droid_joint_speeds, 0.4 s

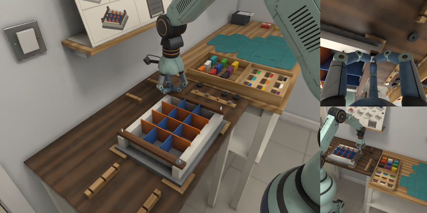R joints 18 32 94 2 46 83, 495 -170 81, 1 -2 -100, -21 -98 1, 14, tips 0 -15 132, 13 7 133, -13 7 133. Torso joints 279. Base. Camera 115 436 554, 46 -65 -61, -82 -57 -2

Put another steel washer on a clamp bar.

[0.00, 0.01, 0.00, 0.00, -0.02, 0.00, 1.00, 0.000, 0.000, 0.000, 0.000, 0.000, 0.000, 0.000, 0.000, 0.000, 0.000, 0.000, 0.000, 0.000]
